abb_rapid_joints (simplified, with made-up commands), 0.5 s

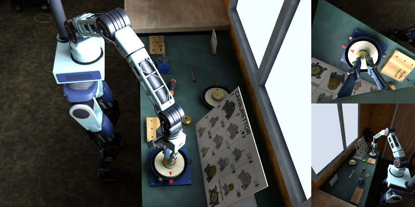R joints 58 52 1 76 -1 51 83, 356 -506 92, 1 0 -100, -65 76 -1, 18. Torso joints 443. Camera 252 -1069 1160, 6 62 -78, 99 -10 -1
MoveAbsJ [58.0,52.0,1.1,76.3,-0.8,51.4,82.7], v10, fine, tool0;
g_MoveTo 18.1;
Set_torso [442.8];

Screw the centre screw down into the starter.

MoveAbsJ [66.4,53.1,15.1,76.0,-14.7,52.7,30.0], v150, fine, tool0;
